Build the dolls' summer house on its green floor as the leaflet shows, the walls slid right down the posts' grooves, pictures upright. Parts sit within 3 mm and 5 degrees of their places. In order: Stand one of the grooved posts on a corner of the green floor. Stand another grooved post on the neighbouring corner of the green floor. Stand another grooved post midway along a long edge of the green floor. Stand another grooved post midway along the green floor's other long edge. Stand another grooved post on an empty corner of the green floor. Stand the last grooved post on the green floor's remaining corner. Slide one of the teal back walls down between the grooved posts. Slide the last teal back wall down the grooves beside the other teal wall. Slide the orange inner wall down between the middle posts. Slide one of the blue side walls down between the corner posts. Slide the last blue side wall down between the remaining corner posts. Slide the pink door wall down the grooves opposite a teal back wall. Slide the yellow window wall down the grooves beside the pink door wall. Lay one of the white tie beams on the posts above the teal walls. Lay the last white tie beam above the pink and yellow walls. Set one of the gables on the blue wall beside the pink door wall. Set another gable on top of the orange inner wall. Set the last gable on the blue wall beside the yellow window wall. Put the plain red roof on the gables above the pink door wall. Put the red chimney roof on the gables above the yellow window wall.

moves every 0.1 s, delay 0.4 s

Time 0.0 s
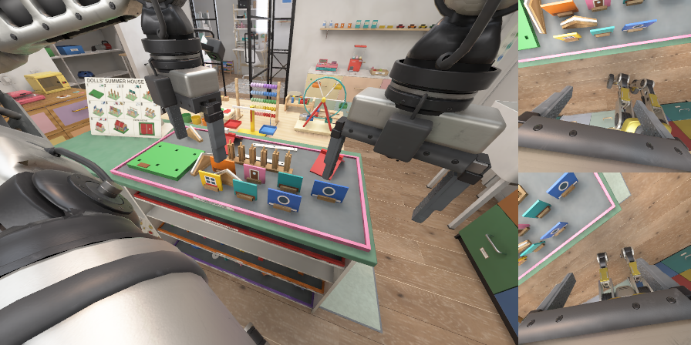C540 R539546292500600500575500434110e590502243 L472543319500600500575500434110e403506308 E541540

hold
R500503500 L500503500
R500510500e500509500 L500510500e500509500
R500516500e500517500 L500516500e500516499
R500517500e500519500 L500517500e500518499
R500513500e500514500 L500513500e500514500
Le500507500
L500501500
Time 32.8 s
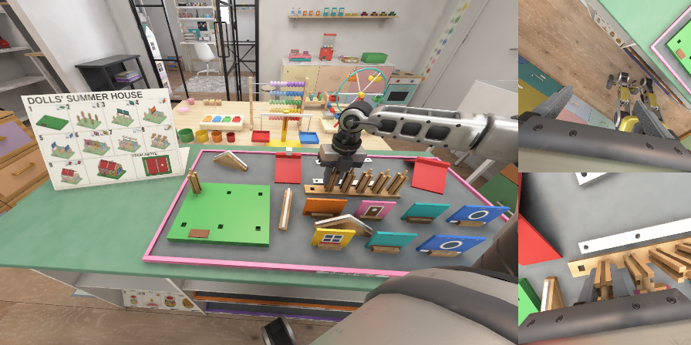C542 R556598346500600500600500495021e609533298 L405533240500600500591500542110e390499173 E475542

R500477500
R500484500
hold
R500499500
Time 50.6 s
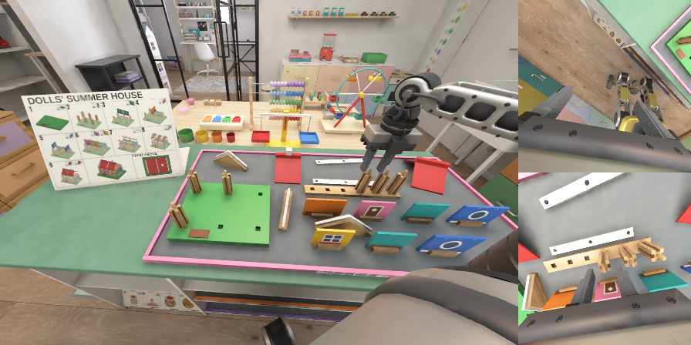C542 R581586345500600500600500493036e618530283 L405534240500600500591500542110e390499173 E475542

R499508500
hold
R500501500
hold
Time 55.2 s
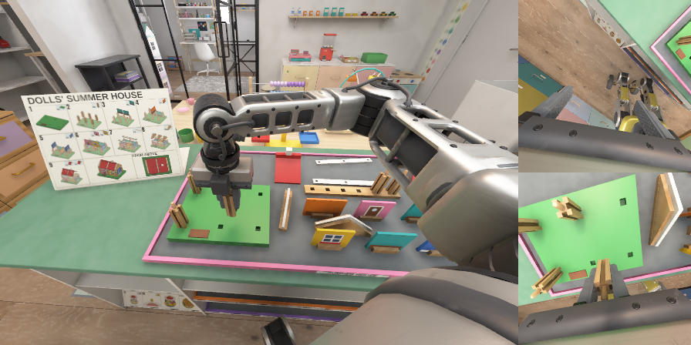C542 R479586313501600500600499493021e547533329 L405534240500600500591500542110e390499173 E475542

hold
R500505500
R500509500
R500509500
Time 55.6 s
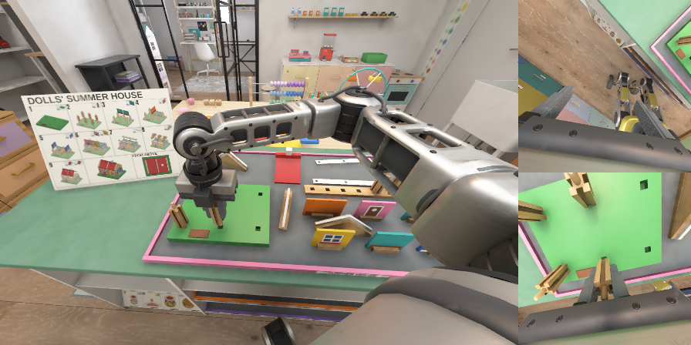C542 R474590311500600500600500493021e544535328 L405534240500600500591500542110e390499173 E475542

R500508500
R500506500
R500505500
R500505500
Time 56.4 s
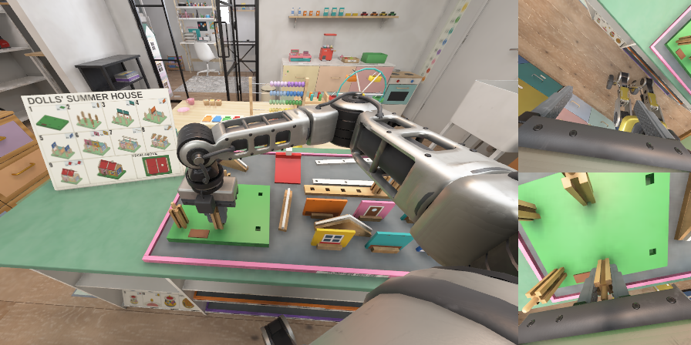C542 R474595311500600500600500494021e544537328 L405534240500600500591500542110e390499173 E475542

hold
hold
hold
R500498500
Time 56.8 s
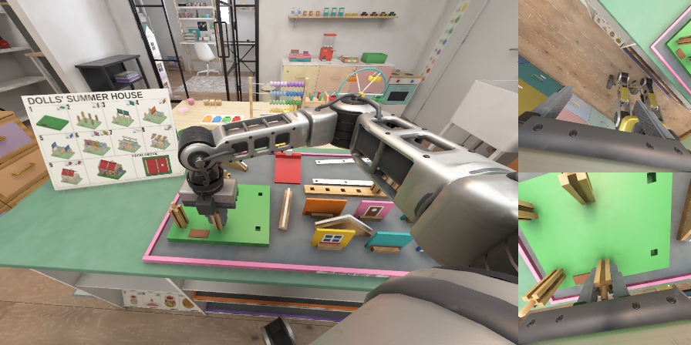C542 R474596311500600500600500493024e544538328 L405534240500600500591500542110e390499173 E475542

R500489500
R500478501
R501466501
R505459501500502500500
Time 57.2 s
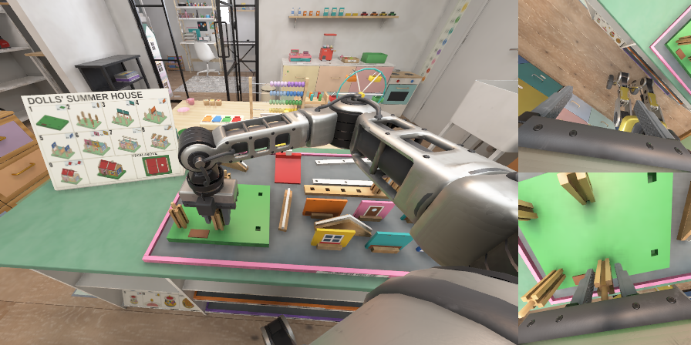C542 R474596311500600500600500493036e544538328 L405534240500600500591500542110e390499173 E475542

R518464504500507500500
R533475509500513500500
R543488512500516500500
R548497513499518499500
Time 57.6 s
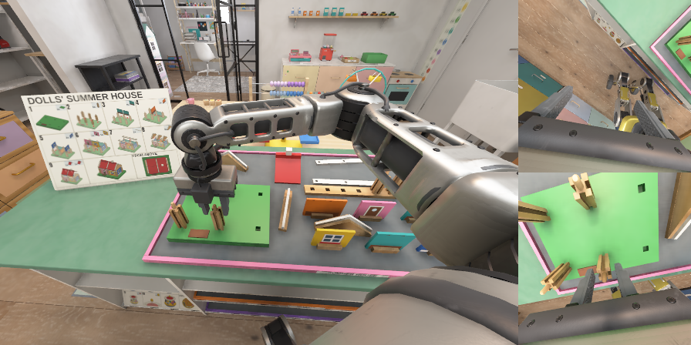C542 R475582312500600500600500492036e545531328 L405534240500600500591500542110e390499173 E475542

R549501514499518500500
R549501514500518500500
R549501513500519499500e550499481
R549501513500519499500e548499477
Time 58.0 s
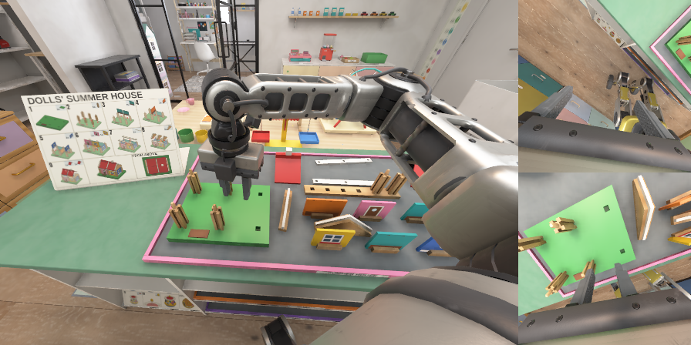C542 R490575315500600501596500473036e558528328 L405534240500600500591500542110e390499173 E475542

R549501514500518500500e545501473
R549501514500518500500e542501470
R549501513500518499500
R548501513500518499500
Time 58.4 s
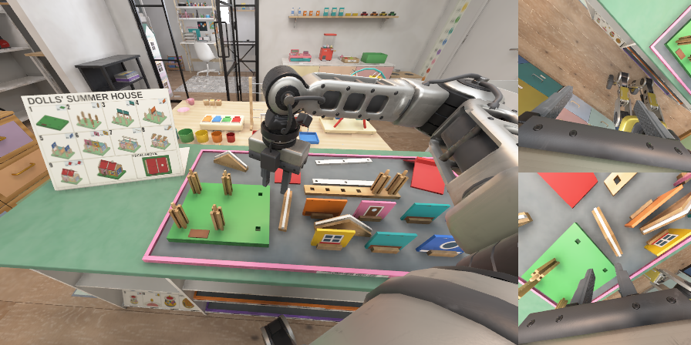C542 R515576322500600500582500443036e586529318 L405534240500600500591500542110e390500173 E475542

R548501514500518500500
R549501514500518500500
R549501514500518499500
R549501514500519499500
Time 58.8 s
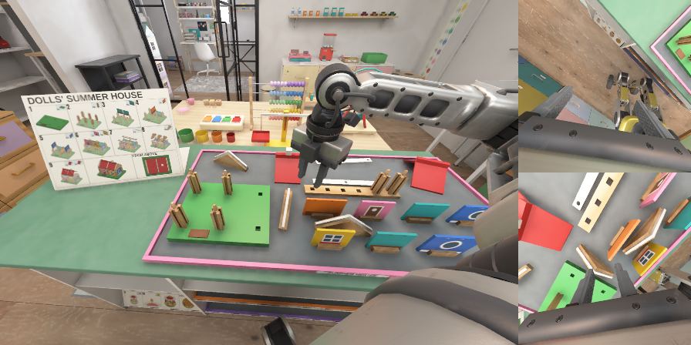C542 R537576328500600500563500423036e604530304 L405534240500600500591500542110e390499173 E475542

R549501513500519500500
R549501513500518500500
R549500514500518499500
R548501514500518499500
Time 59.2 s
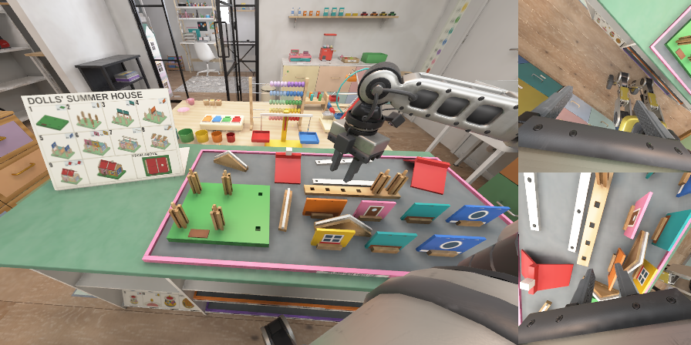C542 R556577334500600500542500409036e613530293 L405534240500600500591500542110e390499173 E475542

R543502512500516500500
R537503510500514500500e504502491
R527505508501510499500e503502495
R518507505501507499500e502501497
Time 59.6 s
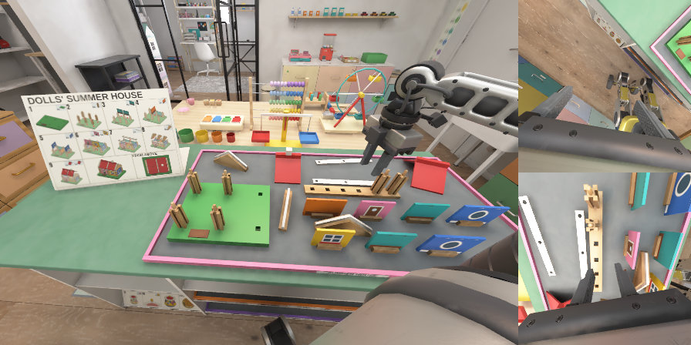C542 R578577340500600500515500401036e618530282 L405534240500600500591500542110e390499173 E475542

R509510502e501501498
R503516501
R500523500
R499528500500500500500
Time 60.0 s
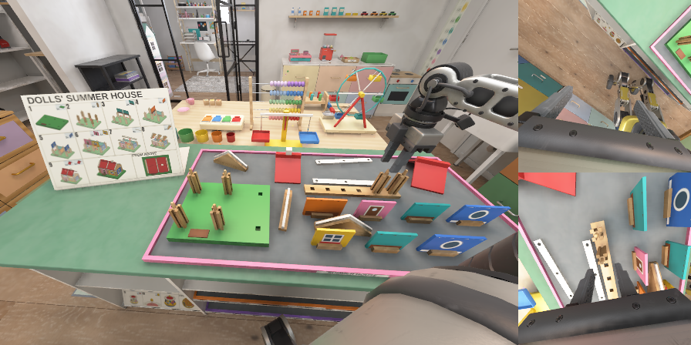C542 R593579344500600500495500400036e620530277 L405533240500600500591500542110e390499173 E475542

R499528500
R500525500
R500519500
R500512500
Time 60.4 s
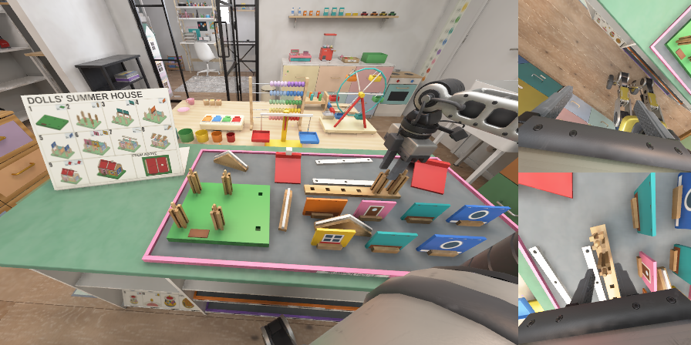C542 R594589344500600500494500400036e620530277 L405533240500600500591500542110e390499173 E475542

R500506500
hold
hold
hold
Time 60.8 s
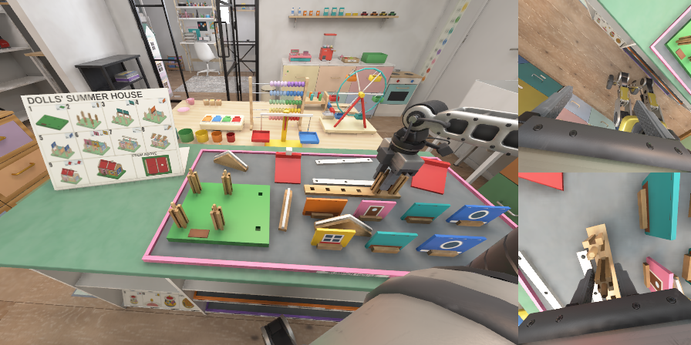C542 R594597344500600500494500400036e620530278 L405533240500600500591500542110e390499173 E475542

R500499500500500500464
hold
R500500500
hold
R500496500
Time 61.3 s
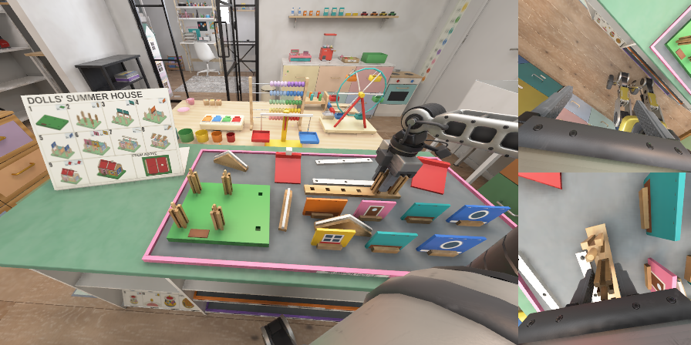C542 R594598344500600500494500400036e620530278 L405533240500600500591500542110e390499173 E475542

R500488500
R500480500
R500474500
R499473500
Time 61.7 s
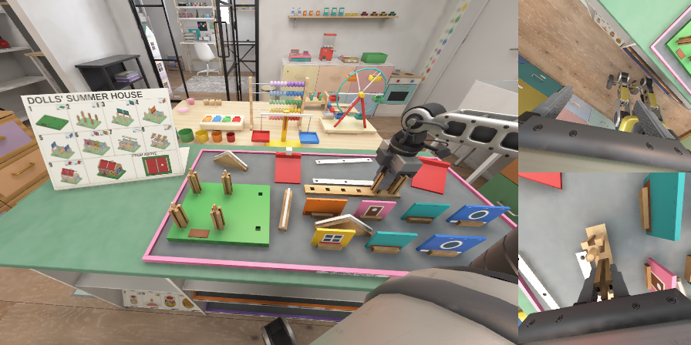C542 R594597344500600500494500400021e620530278 L405533240500600500591500542110e390499173 E475542

R499477500
R500484500
hold
R500499500
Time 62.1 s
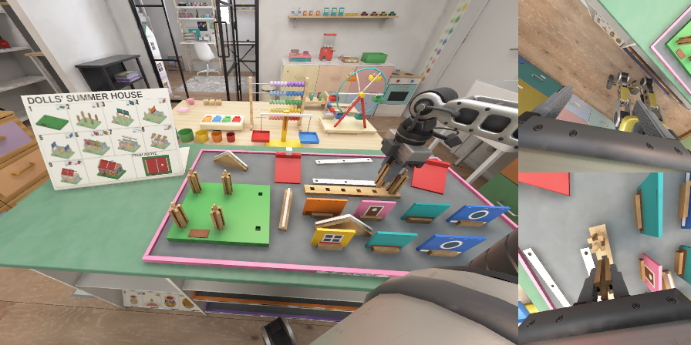C542 R594588344500600500494500400021e620530277 L405533240500600500591500542110e390499173 E475542

hold
hold
R490499499
R478499499
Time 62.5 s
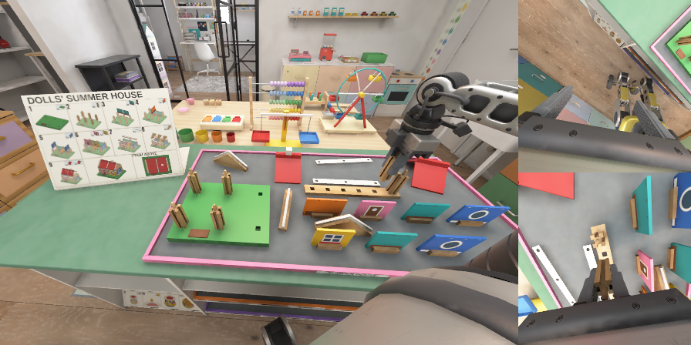C542 R594582344500600500494500400021e620530277 L405533240500600500591500542110e390499173 E475542

R467498499
R459498498
R453498498
R449497498
R448497497
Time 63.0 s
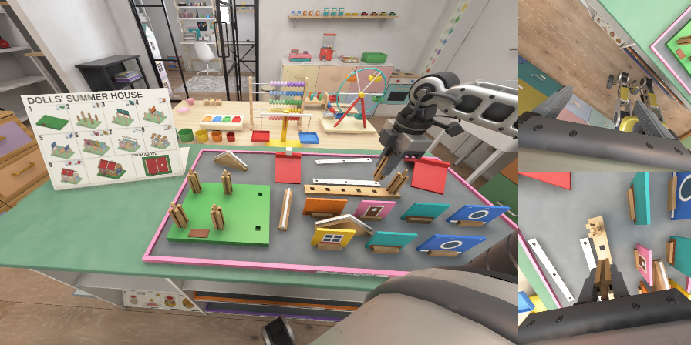C542 R587582344500600500494500400021e619530278 L405533240500600500591500542110e390499173 E475542

R449497497
R449497498e479498531 Le500499500
R449498498e476496532
R449497498e472497531
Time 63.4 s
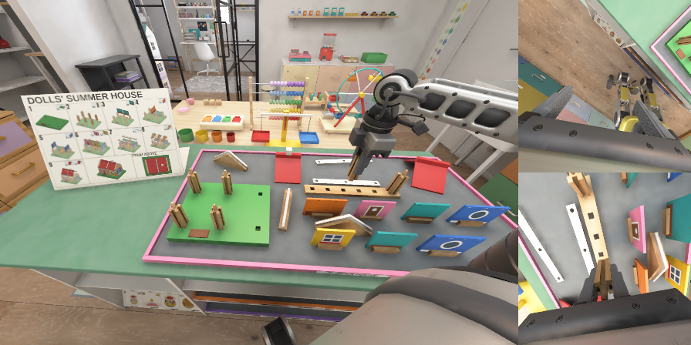C542 R563581343500600500494500400021e613531292 L405533240500600500591500542110e390499173 E475542

R449498497
R448497497
R449499497500500501500
R450506498
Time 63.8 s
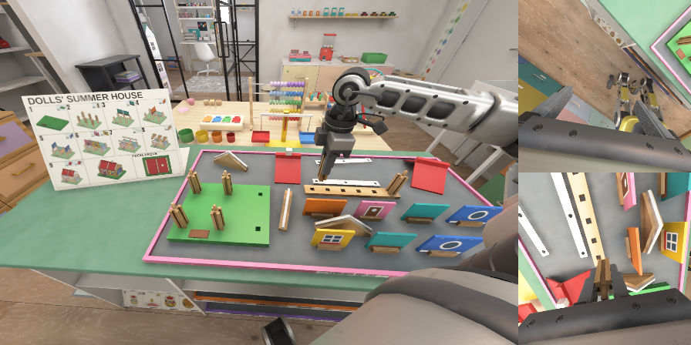C542 R540580342501600500494500400021e602530306 L405534240500600500591500542110e390499173 E475542

R452513498
R458517498
R466518498
R478518499e481505507
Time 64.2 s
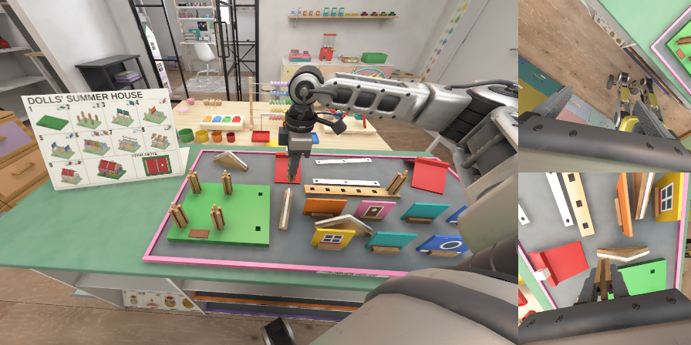C542 R517580341500600500494500400021e586530319 L405534240500600500591500542110e390499173 E475542

R489515500e491503503
R496508500
hold
hold
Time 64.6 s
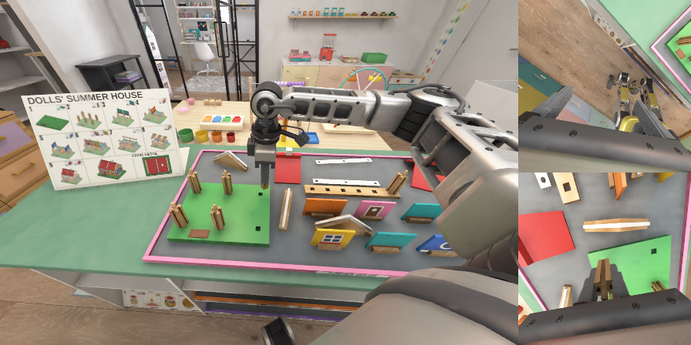C542 R503587340500600500494500400021e574533324 L405534240500600500591500542110e390499173 E475542

R500504500
R500508500
R500509500
R500508500
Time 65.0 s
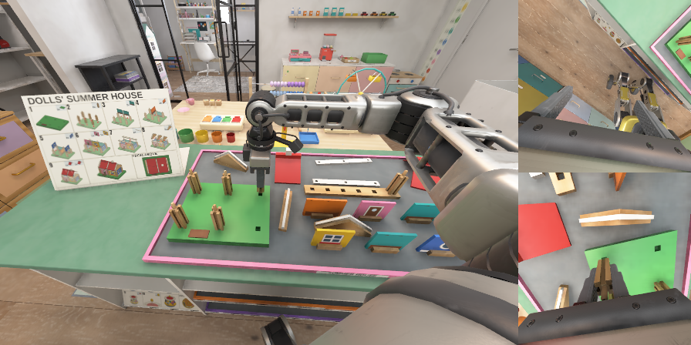C542 R501590340500600500494500400021e572534325 L405534240500600500591500542110e390499173 E475542

R500507500
R500506500
R500505500
R500504500
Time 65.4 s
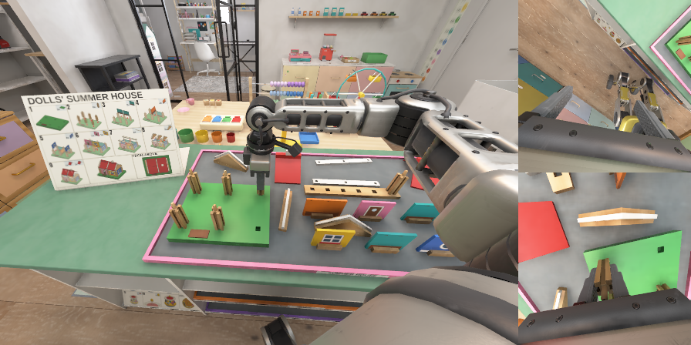C542 R501594340500600500494500400021e572535325 L405534240500600500591500542110e390499173 E475542

hold
R500502500
hold
hold
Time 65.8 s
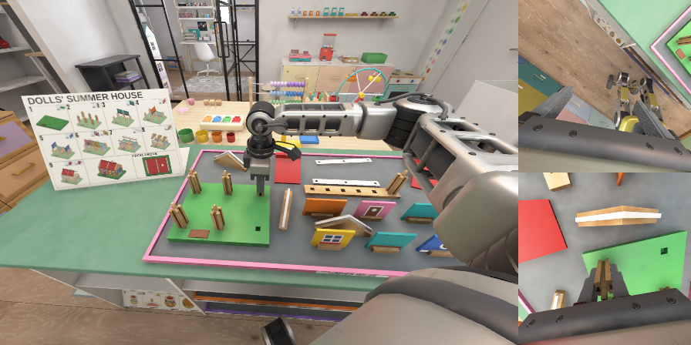C542 R501596340500600500494500400021e572536325 L405534240500600500591500542110e390499173 E475542

R500502500500500500515
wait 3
R500494500
R500484500
R502473500
